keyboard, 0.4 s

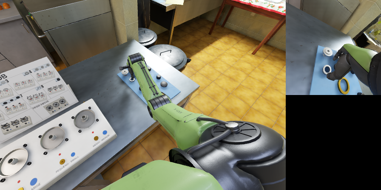R -79 605 607, 0 100 -1, -27 1 96, 34, tips 15 13 125, 15 80 126, 6 44 74, -10 40 66. Base. Head -26 54. Camera 672, 0 81 58, 100 0 0

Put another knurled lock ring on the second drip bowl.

> f9
